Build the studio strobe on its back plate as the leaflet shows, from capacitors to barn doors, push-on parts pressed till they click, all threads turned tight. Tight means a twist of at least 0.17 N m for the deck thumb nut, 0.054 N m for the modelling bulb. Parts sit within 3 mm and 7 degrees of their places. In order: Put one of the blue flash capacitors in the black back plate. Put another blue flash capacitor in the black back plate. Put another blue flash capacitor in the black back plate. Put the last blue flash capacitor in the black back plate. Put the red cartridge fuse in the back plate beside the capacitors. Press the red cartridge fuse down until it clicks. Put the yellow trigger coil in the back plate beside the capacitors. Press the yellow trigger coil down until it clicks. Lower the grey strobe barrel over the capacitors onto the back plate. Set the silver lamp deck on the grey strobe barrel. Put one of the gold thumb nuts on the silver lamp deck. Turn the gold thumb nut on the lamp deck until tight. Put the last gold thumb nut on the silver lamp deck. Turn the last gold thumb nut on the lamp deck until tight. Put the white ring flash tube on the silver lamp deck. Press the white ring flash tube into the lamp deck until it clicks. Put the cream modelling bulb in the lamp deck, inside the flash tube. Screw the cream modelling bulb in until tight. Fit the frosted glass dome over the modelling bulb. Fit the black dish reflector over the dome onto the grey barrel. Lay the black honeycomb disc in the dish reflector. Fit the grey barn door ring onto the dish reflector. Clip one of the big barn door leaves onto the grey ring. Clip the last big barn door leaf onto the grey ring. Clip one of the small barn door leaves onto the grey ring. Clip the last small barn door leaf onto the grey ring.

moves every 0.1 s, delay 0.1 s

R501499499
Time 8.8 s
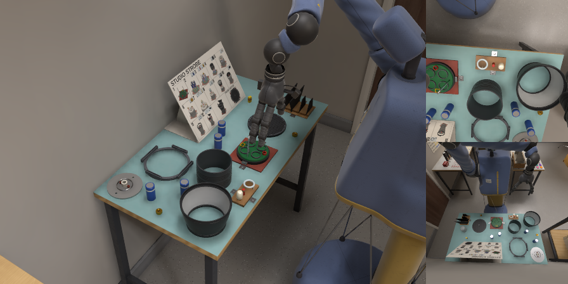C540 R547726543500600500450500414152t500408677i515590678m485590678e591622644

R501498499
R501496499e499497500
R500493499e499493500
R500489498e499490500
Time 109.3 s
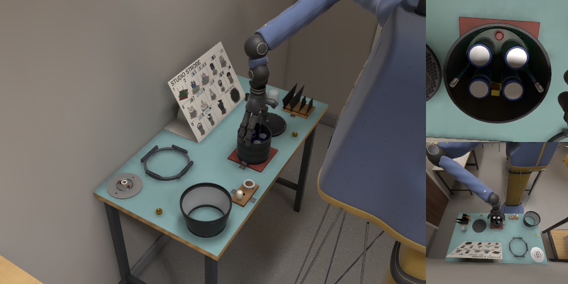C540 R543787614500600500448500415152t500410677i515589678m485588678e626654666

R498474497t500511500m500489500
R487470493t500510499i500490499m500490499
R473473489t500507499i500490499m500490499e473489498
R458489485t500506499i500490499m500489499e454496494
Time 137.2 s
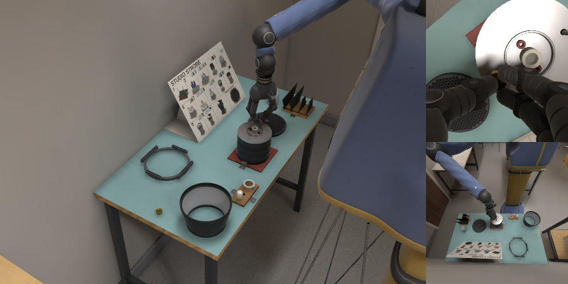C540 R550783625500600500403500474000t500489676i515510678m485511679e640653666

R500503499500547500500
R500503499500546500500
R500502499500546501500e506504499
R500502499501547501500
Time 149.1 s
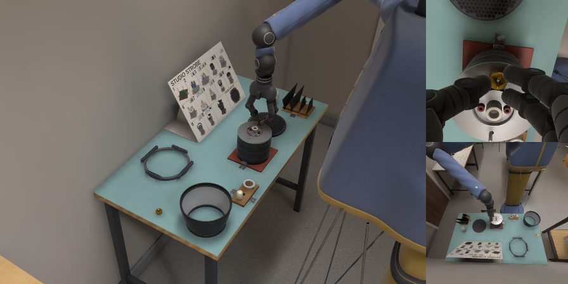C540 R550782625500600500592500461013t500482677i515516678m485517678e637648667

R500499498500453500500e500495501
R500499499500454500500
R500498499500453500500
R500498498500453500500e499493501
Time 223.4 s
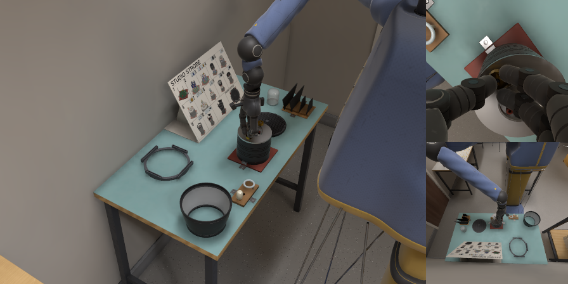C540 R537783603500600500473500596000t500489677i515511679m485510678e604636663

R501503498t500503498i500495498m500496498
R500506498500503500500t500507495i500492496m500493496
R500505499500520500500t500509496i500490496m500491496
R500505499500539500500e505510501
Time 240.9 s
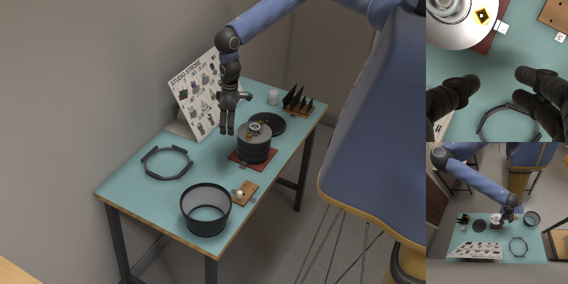C540 R515774600500600500489500401039t500469677i515530678m485530678e597649661

R474498485500462500500
R478500484500462500500
R482502483500461501500e477496491
R487503482500462501500
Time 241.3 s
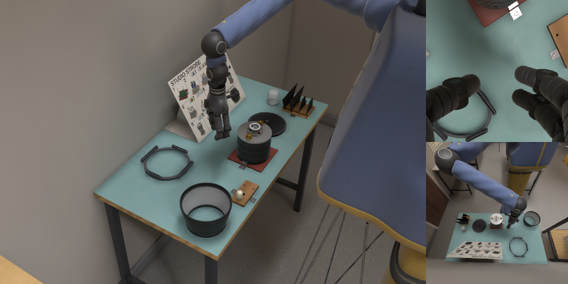C540 R504774593501600499547499411039t500469677i515530678m485530678e584647656

R493504480500462501500
R498507478500461500500
R503509477500462500500e484499492
R508511476500462501500
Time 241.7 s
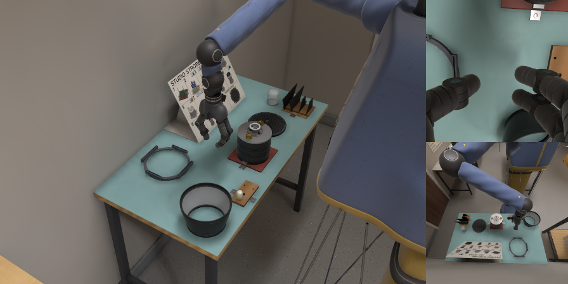C540 R501778585501600499588499453039t500469677i515530678m485530678e575646652

R513512475500462501500
R516514474500462500500
R517514474500462500500e489505493
R517514473500462500500e488504493
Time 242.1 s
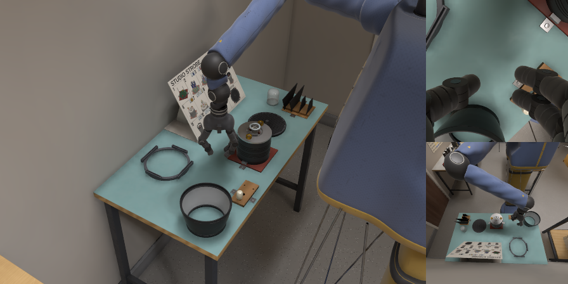C540 R507784574500600500599500511039t500469677i515530678m485530678e569647649

R518514473500462500500e488504493
R518514473500462500500
R517514474500462500500
R517514473499462500500
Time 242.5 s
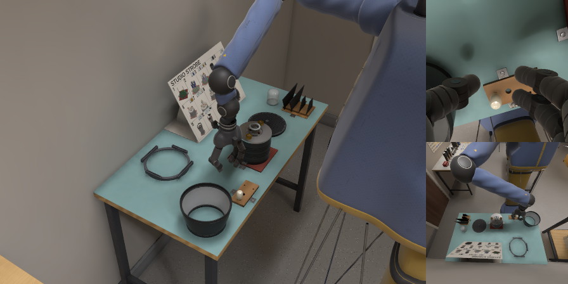C540 R515791563500600500576500565039t500469677i515530678m485530678e562649644

R518514473499462500500e487507490
R518514475500464500500e484505488
R515512477500467500500
R512510480500472500500
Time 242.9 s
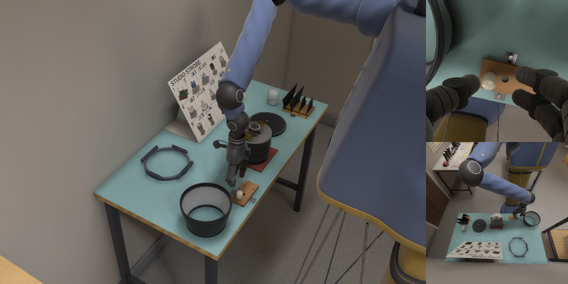C540 R523798552500600500530500596039t500469677i515530678m485530678e555652639

R509507486500480500500
R506503492500489500500
R503500496500496500500
R501499498500499500500
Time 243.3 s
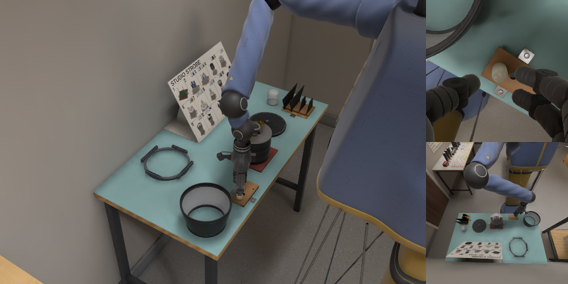C540 R526800547500600500504500600039t500469677i515530678m485530678e550654635

hold
hold
R500511499e509518503
R501522500e517533506
R502524500e515531504
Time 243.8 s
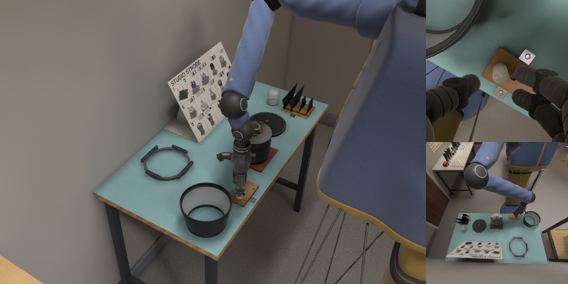C540 R526802547500600500503500600039t500469677i515530678m485530678e551657635

R501518500e507518500
R500510498
hold
R500499498500500500500
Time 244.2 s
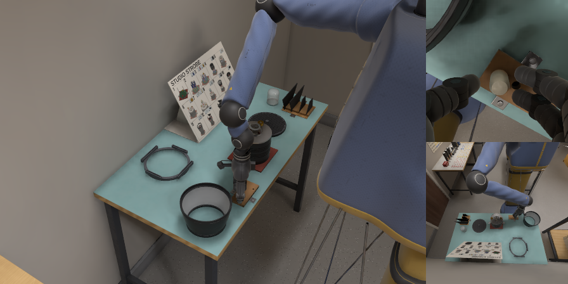C540 R526811547500600500503500600039t500469677i515530678m485530678e554667635

hold
Rt500504500i500495500m500495500
Rt500505500m500494500
Rt500505500i500495500
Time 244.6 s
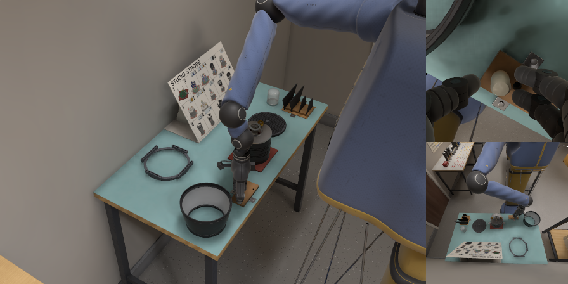C540 R526811547500600500503500600039t500469677i515530678m485530678e554667635

Rt500505500i500495500m500494500
Rt500505500i500495500m500494500
Rt500505500i500495500m500494500
Rt500505500i500494500m500494500
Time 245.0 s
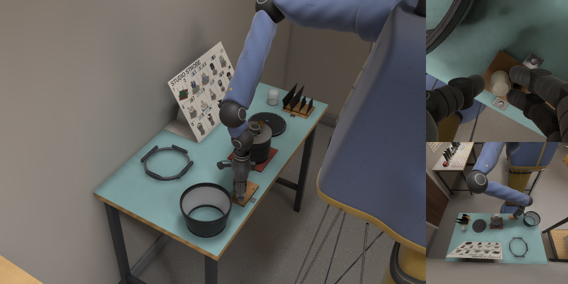C540 R526811547500600500503500600024t500476677i515523678m485522678e554667635

Rt500505500i500495500m500494500
Rt500505500i500494500m500494500
Rt500500499i500494500m500499500
Rt500503499i500498499m500497499
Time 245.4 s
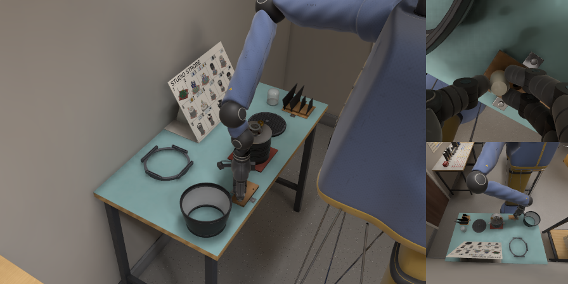C540 R526811547500600500503500600015t500480677i515518679m485517679e554667635

Rt500507497i500496498m500494497
Rt500509497
Ri500496498
Ri500495498m500494498
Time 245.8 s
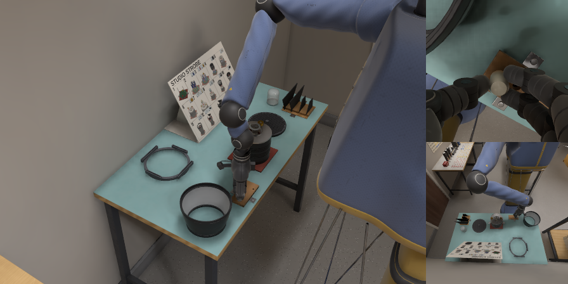C540 R526811547500600500503500600013t500481677i515516678m485516678e554667635

hold
hold
R500485499
R500470499
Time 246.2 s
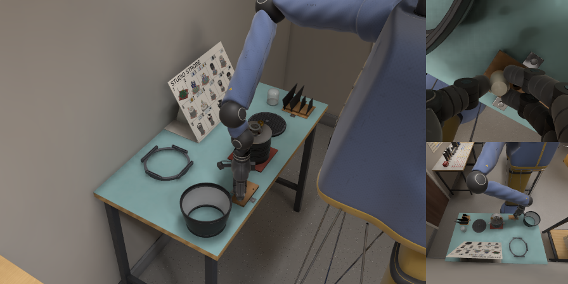C540 R526810547500600500503500600013t500481676i515517678m485516678e554667635

R501457502500498500500
R504451508500496500500t500509497i500494498m500492497
R507456525500495500500i500493497
R512466542500494500500t500510496i500492497m500491497e542464533
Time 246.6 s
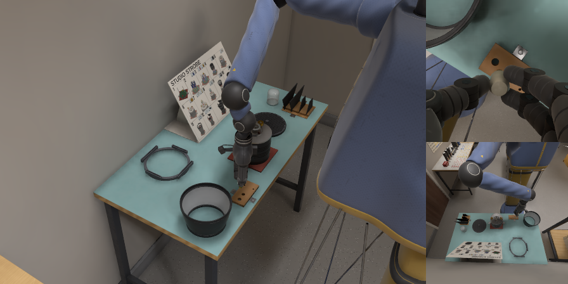C540 R527792550499600500499500600013t500481676i515517678m485516678e556655639

R515472552499494500500e554466535
R516475553499495500500e559470533
R515476553500495500500
R515476553500494500500
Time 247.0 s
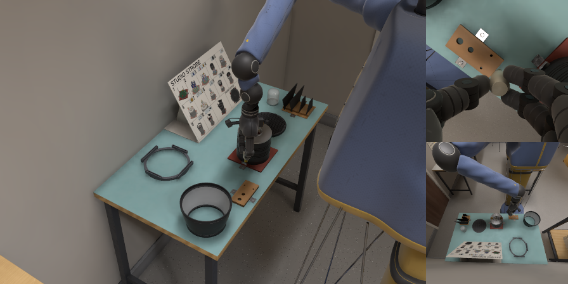C540 R533781571499600499492501600012t500482676i515516678m485516678e578640654

R515476552500494500500
R515476553500494500500e561478517
R514477552500494500500e556478512
R513479550500495500500e554485509
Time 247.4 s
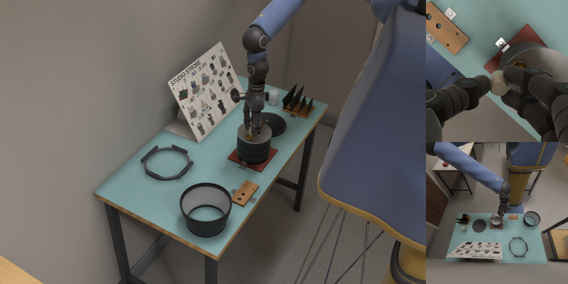C540 R540770598498600498481502598012t500482676i515516678m485516678e605629664

R511493538501496500500e542504506
R507508524e527518504
R503517510501499499500e511521502
R500517501t500506498i500495498m500493498e499514501
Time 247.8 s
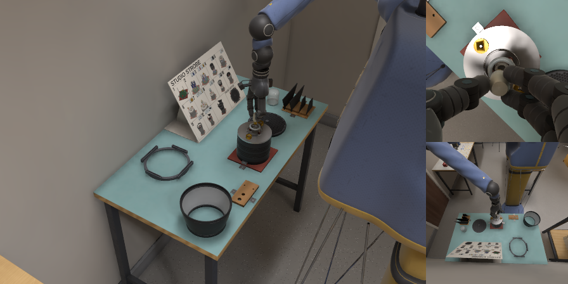C540 R544769614498600498476502597012t500482676i515516678m485516678e624629667

R500511498
Rt500507498
Rt500507498
hold
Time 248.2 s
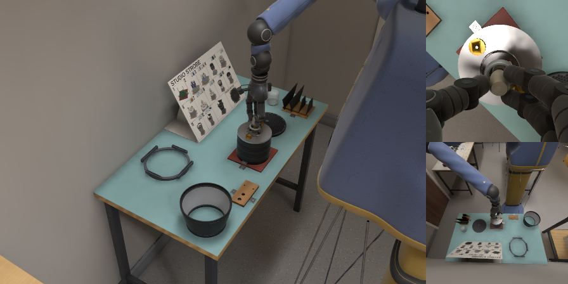C540 R544773614499600498476501597013t500481676i515516678m485516679e623633667

hold
hold
R500498499501500499500
R500498499
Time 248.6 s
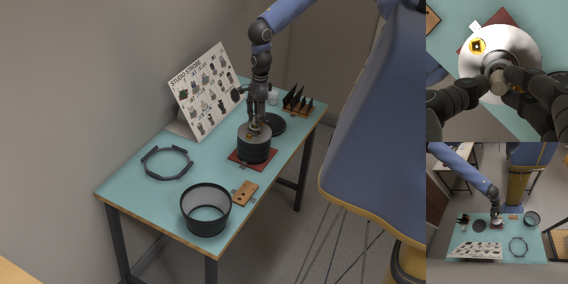C540 R544773614499600498476501597013t500481677i515516678m485516679e623632667

hold
hold
hold
R500501499500500499500
R500503499
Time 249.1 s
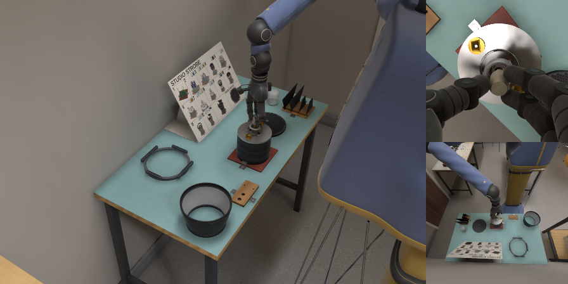C540 R544773614500600499476501597013t500481677i515516678m485516679e622632667

R500504499
R500503499
R500503499
R500503499500500500500
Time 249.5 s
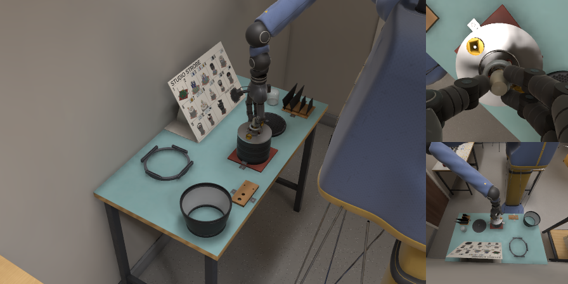C540 R544775614500600499476501597013t500481677i515516678m485516679e621633667

R500498499t500508497m500493497
Rt500509497
hold
hold
hold
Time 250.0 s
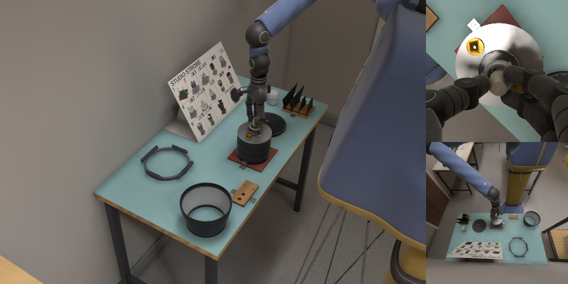C540 R544776614501600499476502597012t500481677i515516678m485516678e621634667

hold
R500499499501519500500i500494498m500492497
R499499499501539500500t500510496
R498499499501546500500e503507500
R499499499501547500500
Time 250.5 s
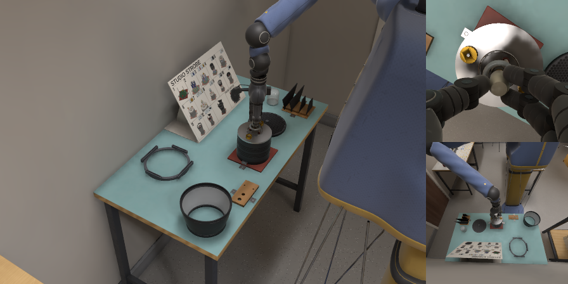C540 R543776614500600499514501599012t500481677i515516678m485516678e621635667

R499498499501546500500
R499499500501546500500e504507500
R499499500500547500500
R499498500500547500500e504504500
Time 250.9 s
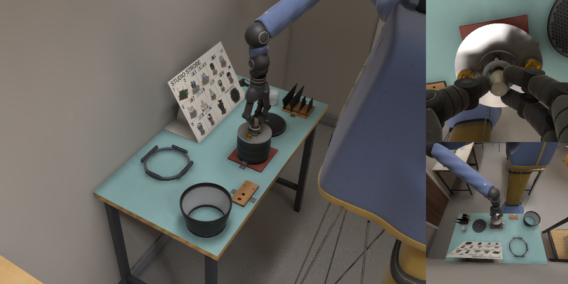C540 R543776614500600500576500565012t500482676i515516678m485516678e622638667

R499498500501547500500
R499499500501547500500
R499499500500547500500e505506500
R500498500500547500500
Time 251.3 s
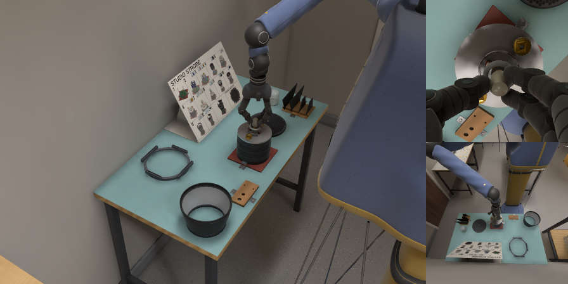C540 R543776615500600500600500498012t500482676i515516678m485516678e624641667

R500498500500547500500
R500499499500547500500e505505500
R500498499501547500500
R500498499501547500500
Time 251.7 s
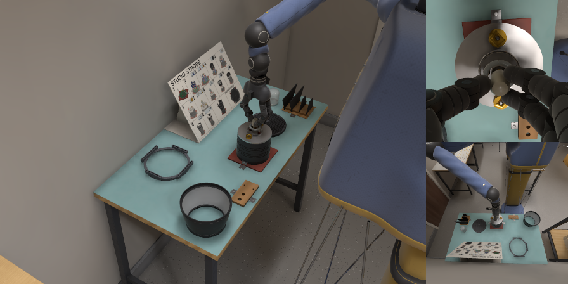C540 R543776615500600500573500432012t500482676i515517678m485516678e625643667

R500499499500547500500e505505500
R500498499500547500500
R500498499500547500500
R500499499500547500500e506506500
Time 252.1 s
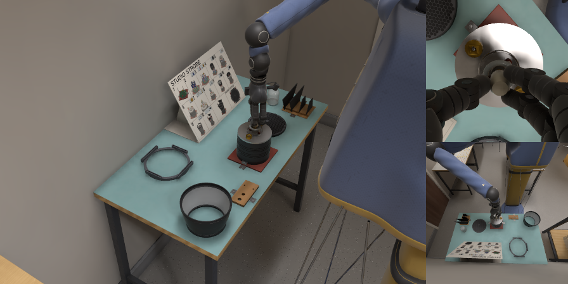C540 R543776615500600500509500400012t500482676i515517678m485516678e627645667

R500499499501547500500
R499498498501547500500
R499498498500547500500e504504500
R499499499500547500500
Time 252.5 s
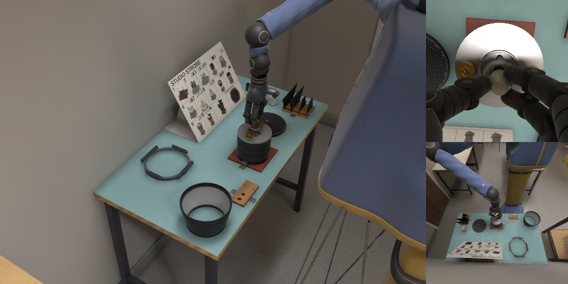C540 R544776615500600500441500419012t500482676i515516678m485516678e628648666

R499498499500547500500
R499498498501548500500e504504500
R499499499501547500500
R499499499500547501500e506502500
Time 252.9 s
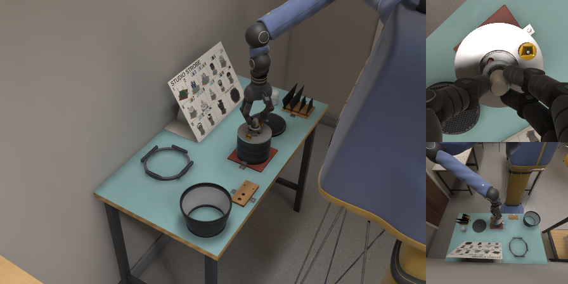C540 R544776615501600500402501480012t500481676i515516678m485515678e629650666

R499498499500547501500
R499498499501547500500
R499498499501547500500
R499498499500546500500e504502500
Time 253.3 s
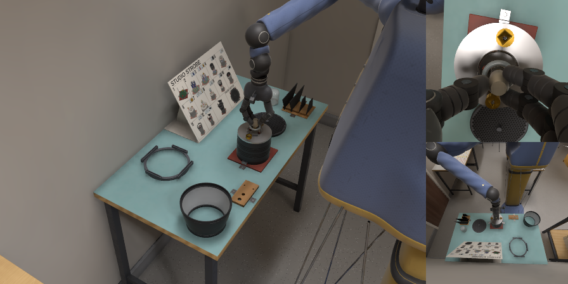C540 R544776614500600500413500550012t500481676i515516678m485515678e630652666

R499498499500533500500
R499498499501514500500
hold
hold
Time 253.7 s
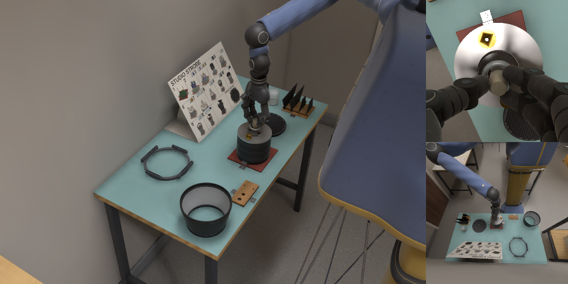C540 R544776614501600500439500579012t500481677i515515678m485515678e630652666

R500498499500500500500
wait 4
Rt500505498i500497499m500496498
Rt500499500i500499500m500499500
R499498499500499501500t500498500i500502500m500502500
Rt500498500i500503500m500503500
